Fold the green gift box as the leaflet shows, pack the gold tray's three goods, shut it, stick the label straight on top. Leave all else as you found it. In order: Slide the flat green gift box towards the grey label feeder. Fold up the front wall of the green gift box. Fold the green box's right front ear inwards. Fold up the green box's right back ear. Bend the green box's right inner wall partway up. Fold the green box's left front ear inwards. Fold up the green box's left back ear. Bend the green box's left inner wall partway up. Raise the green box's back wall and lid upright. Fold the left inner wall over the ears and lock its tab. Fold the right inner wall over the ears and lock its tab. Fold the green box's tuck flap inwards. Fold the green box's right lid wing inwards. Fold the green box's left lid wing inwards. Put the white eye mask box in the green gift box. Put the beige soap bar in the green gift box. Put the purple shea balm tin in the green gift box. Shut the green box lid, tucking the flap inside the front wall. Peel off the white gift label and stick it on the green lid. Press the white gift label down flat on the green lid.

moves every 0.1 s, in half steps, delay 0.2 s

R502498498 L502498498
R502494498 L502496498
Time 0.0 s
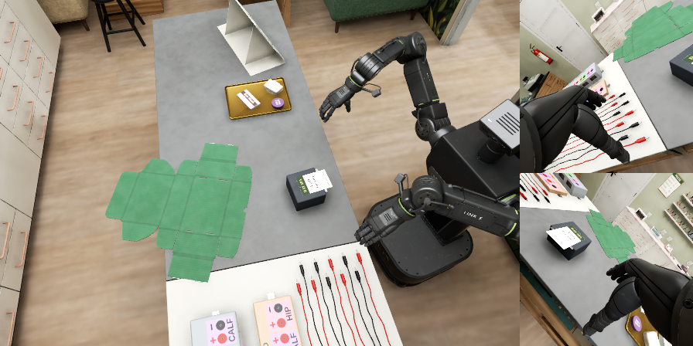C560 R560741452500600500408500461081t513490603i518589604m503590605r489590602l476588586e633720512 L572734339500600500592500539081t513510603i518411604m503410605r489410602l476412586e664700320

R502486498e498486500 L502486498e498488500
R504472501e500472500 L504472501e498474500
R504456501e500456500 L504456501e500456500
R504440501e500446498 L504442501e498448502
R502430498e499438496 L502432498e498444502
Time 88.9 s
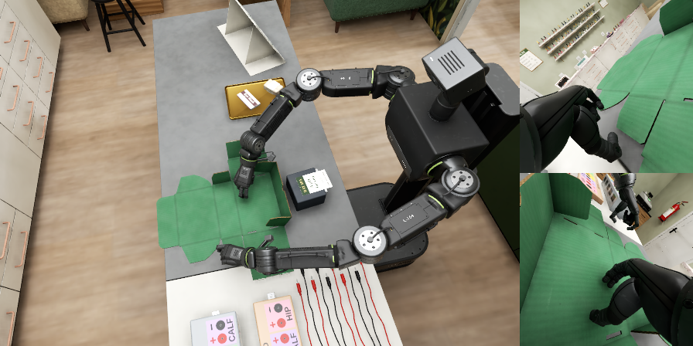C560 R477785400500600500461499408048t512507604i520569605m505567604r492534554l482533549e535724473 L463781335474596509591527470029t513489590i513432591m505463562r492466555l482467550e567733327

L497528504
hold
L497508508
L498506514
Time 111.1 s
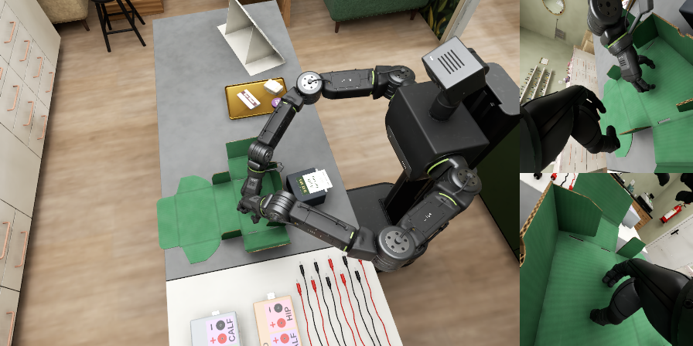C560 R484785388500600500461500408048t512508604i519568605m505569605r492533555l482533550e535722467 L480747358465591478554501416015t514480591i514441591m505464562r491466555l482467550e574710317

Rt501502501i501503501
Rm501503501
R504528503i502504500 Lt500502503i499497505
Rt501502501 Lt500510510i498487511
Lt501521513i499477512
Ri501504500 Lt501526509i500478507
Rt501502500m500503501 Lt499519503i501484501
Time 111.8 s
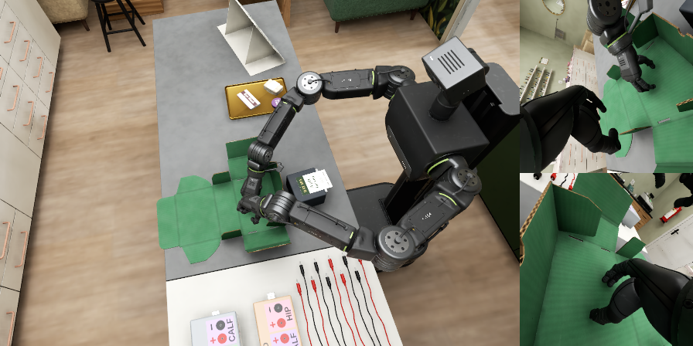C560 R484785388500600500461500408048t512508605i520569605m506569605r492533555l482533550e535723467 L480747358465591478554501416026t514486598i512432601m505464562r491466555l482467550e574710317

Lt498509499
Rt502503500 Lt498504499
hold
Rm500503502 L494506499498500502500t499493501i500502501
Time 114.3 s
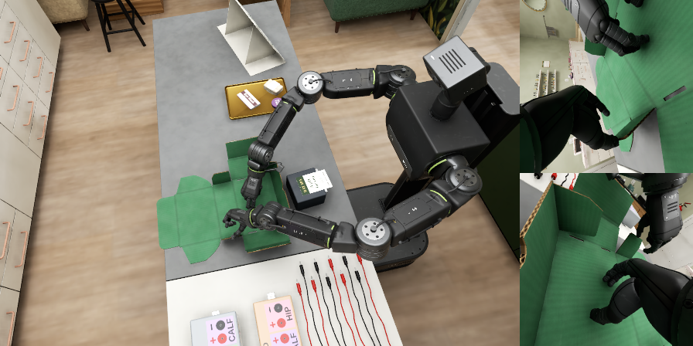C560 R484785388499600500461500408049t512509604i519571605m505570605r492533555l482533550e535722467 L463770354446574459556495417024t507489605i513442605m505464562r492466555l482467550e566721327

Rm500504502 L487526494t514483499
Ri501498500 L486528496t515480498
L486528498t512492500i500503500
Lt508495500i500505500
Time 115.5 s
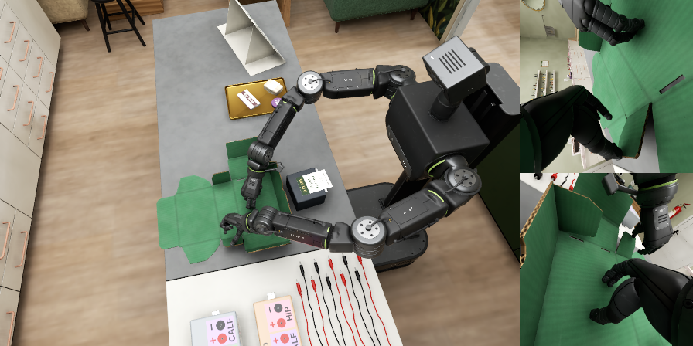C560 R484785388499600500461499408048t512509604i521569605m505569605r492533555l482533550e535722467 L460774352446574459556495417033t505503603i513451606m505464562r492466555l482467550e565725330

Lt507484502i502512494m500500498r500500498l500500499
Ri499500500 Lt508471500i504520488m500500497l501500498
Lt508461497i505523484r500500497
Lt508463497i503514490m500500497l501500498
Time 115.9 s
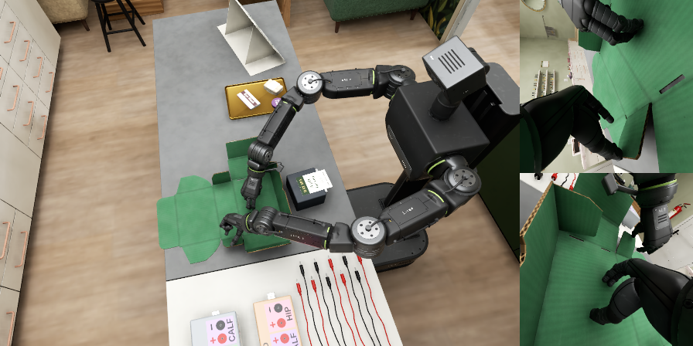C560 R484785388500600500461500408048t513509604i520569605m506570605r492533555l482533550e535722467 L460774352446574460556495417029t505504603i515460604m505463562r492466555l482467550e565725329

Ri501500500 Li501504498m500500497r500500498l501500498
Rm501504502 Li499497504r500500498l500500498
Li499497503m500500497r500500498l500500498
Rt505505501 Li500499501r500500498l500500498
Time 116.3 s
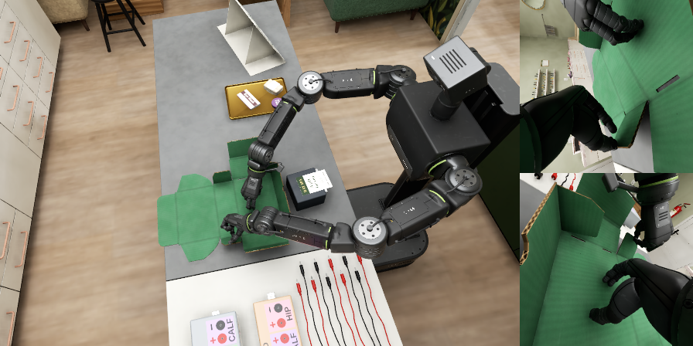C560 R484785388499600500461500408049t513509604i519569605m505571605r492533555l482533550e535722467 L461774351447574459557495418006t503490604i519480591m505463558r492466552l483467547e565724329

Ri500500501 Li500501499m500500498r500500498
Lt506486494i501504499m500500498r500500498l500499498
Lt504505502i496480511m500500507r500500505l500500504
Rt503505500m499504502 Lt504503502i496481510m500500508r500500506l500500506
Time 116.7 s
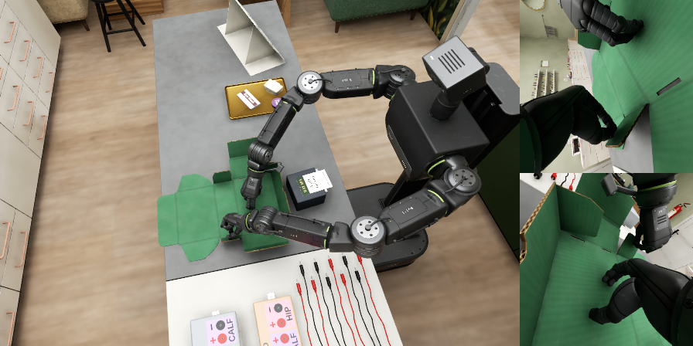C560 R484785388500600500461500408049t514509605i520569605m506570605r492533555l482533550e535721467 L460775353447574460556495417000t508472603i518477594m505463555r492466550l482467545e565725330

Lt504503503
Rt503505500i500500499 Lt505500502l500500502
Rm499503502 Lt502498501
Rt503505500 Lt501495500
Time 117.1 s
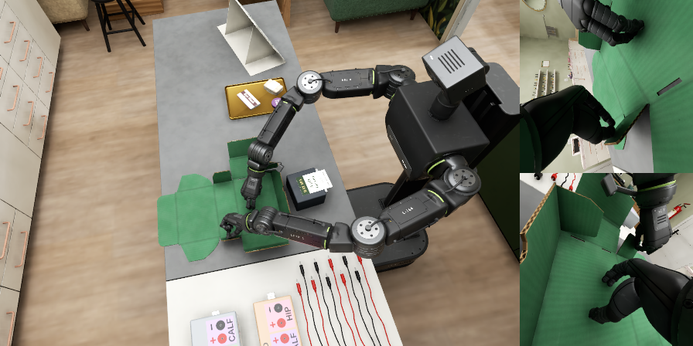C560 R484784388500600500461499408048t514509605i520569606m506570605r492533555l482533550e535721467 L460775353446574460556496417000t510473604i515461604m505464562r492467555l482467550e565725329

Lt500494500
Rt503506500 Lt500494500
Lt500494500
Lt501491497i501507498
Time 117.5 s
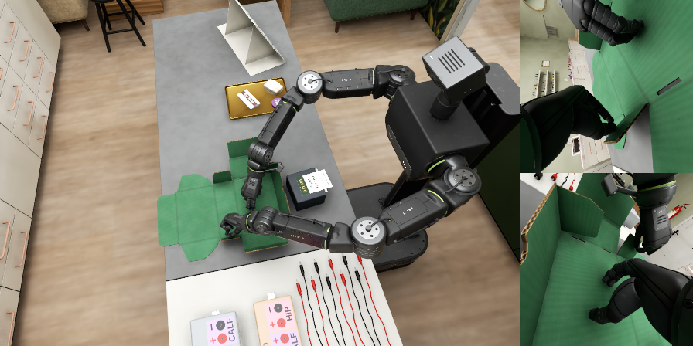C560 R484784388499600500461499408049t513508605i520569605m505570605r492533555l482533550e535721467 L461775352446574460556496417000t512469605i514458605m505463562r492467555l482467550e565725329

Rm500504501 Lt503480491i504519491m500500498r500499498l500500498
Rt502507500 Lt501489496i502512496m500500497r500500497l501500498
Lt501496498i501505498r500500498
L507488507t501498499i501502499
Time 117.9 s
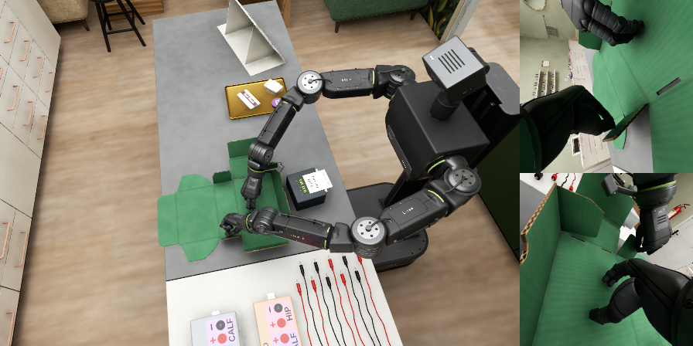C560 R484784388499600500461499408049t513508605i520569605m505570605r492533555l482533550e535721467 L461775352446574460556496417000t512465604i514458605m505463562r492466555l482467550e565725329

R502530502m500503502 L520470515t501498499i500499500m500500501r500500501l500500501
L531454521t501503499i499492501m500500503r500500502
L537448522t501509500i498483502
Rt502507500 L530458517t500514500i498480501r500500502l500500501
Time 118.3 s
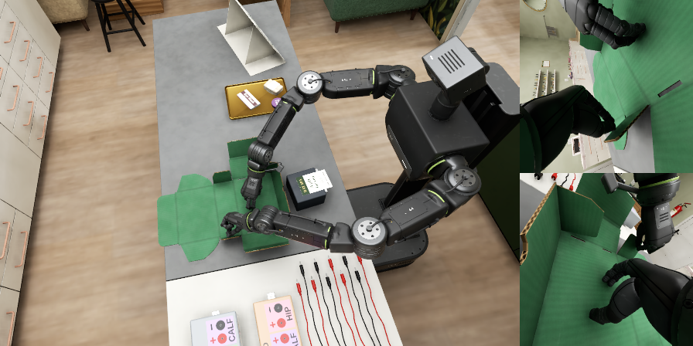C560 R484785388500600500461500408049t513509604i520569605m505570605r492533555l482533550e535721467 L461773353446574460556496417000t512468605i515459605m505463560r492466553l483467548e565723328

L519474509500502500500t500515500i499478500
Li500488498l500500501
Rm500502502 L504498499i500495499
L503500496500502500500
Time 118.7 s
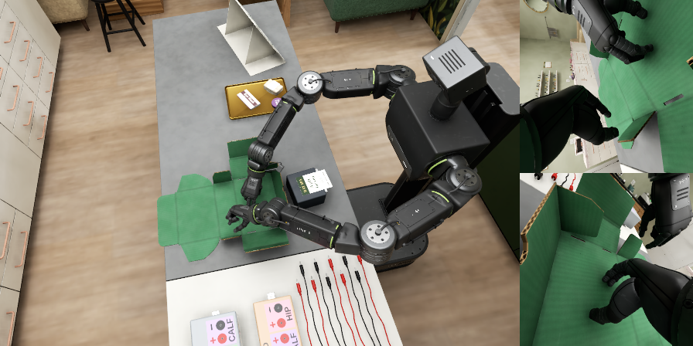C560 R484785388500600500461500408049t513509604i520569605m505570605r492533555l482533550e535722467 L467766356446574460556496417016t512480605i513441607m505463562r492466555l482467550e568718324

hold
Rt501508500 L501500496500502500500
L501502496500502498500
L501502494500504498500
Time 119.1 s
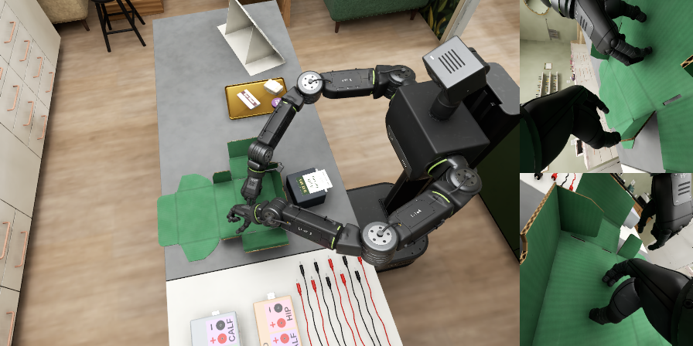C560 R484785388500600500461500408049t513508604i520569605m505570605r492533555l482533550e535722467 L467765356445574461555496417024t512485604i513436606m505463562r492466556l482467550e569718323

L501502494
hold
hold
hold
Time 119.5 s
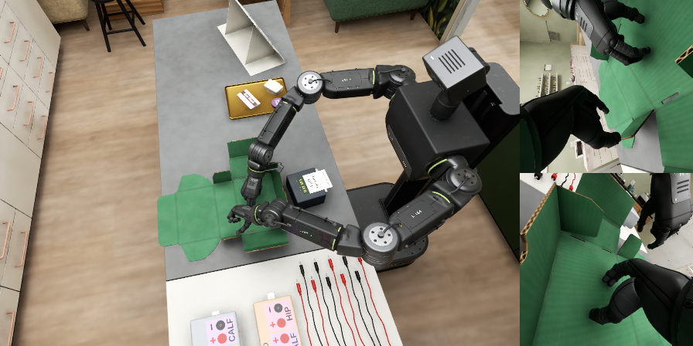C560 R484785388500600500461500408049t513508604i520569605m505570605r492533555l482533550e535722467 L468765355445574461554496416024t512486604i513436606m505463562r492466556l482467550e569718322

L493510477t501499500i500503499
Rt501509500 L488518460t501496500i500505499
L480530461502500500500t501486498i501514497m500500498r500500498l500500499
Rm500502502 L471538475t500498500i500502500m499500500r499500500l500500499
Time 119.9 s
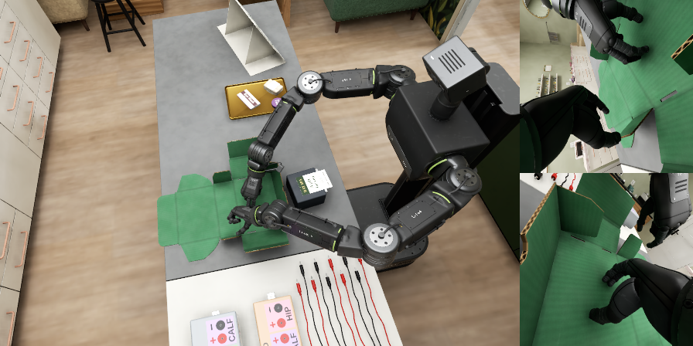C560 R484785388499600500461500408049t513508604i520569605m505570605r492533555l482533550e535722467 L468765354445574462553496415022t513485604i513437605m505463562r492466556l482467550e569718322

L465544493t500489498i501511498m500500499r500500499l500500499
Rt500509500 L463546503t499502501i499498501m500500501r500500501l500500501
L469538507t500499501i499500501
L476526513t500500501i500500501
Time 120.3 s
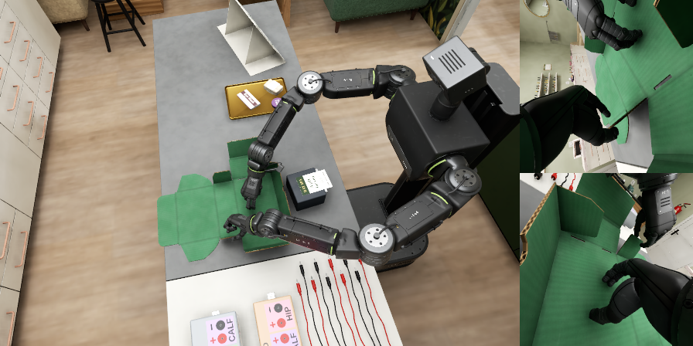C560 R484785388499600500461500408049t513508604i520569605m505570605r492533555l482533550e535722467 L463771350445575462553497415008t513476603i514447604m505463561r492466555l482467549e568722324

L483516516t501487497i502513497m500500498r500500498l500500498
Rt500510500m500501502 L489506517t500496499i500503499m500500501r499500500l500500499
L494502513t500502501i499496501m500500501r500500501l501500500
Lr500500501l500500501
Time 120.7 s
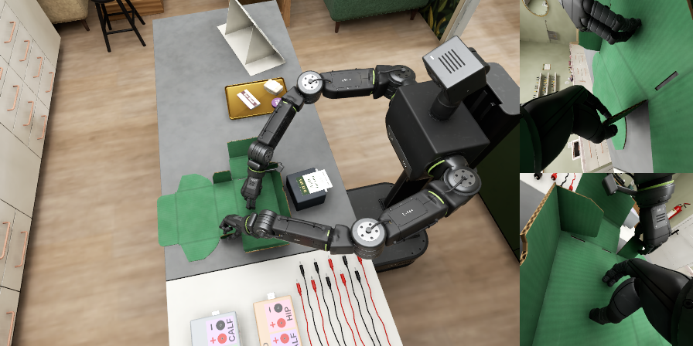C560 R484785388499600500461500408049t513508604i520569605m505570605r492533555l482533550e535721467 L460775352445575462553497415000t513471603i514452604m505463561r492466555l482467549e565727329

Lt500504501
Lt500498500i500502500
Lt500494500i501505500
Li501505500
Lt500495500i501505500
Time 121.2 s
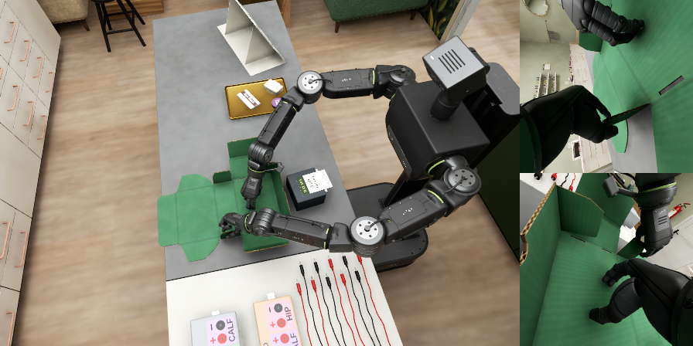C560 R484784388500600500461500408049t513508605i520569605m505570605r492533555l482533550e535721467 L460775353445574462553497415008t513475605i513446605m505463563r492466556l482467550e564727330

Lt500495500i500505500
Lt500495500i500505500
Rt500511499 Li501506500
Lt501489496i502512495m500500499r500500499l501500499
